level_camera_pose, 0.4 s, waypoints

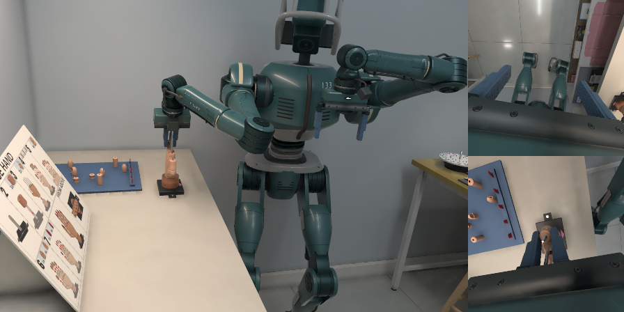R -179 432 1262, -9 95 30, 97 1 26, 17. L 310 306 1061, 0 100 0, -100 0 -6, 110. Base. Camera 586, 3 34 94, 100 -7 0
R455608566491595530597501526017 L577577515500600500400500494110 B500500500

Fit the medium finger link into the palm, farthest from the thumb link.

R455608565491595530597501526032 L577576515
